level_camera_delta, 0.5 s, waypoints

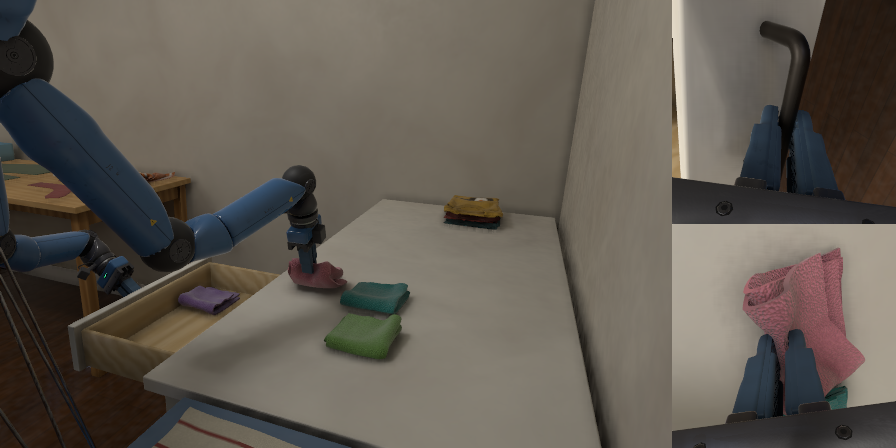R -54 419 1076, 10 96 24, 35 -26 90, 10. L -524 574 1190, 73 62 -28, -58 79 22, 12. Base. Camera 1287, 1 28 96, 100 -2 0

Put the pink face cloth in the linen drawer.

R475425525515501492496 L497503499501502501488 B500500500
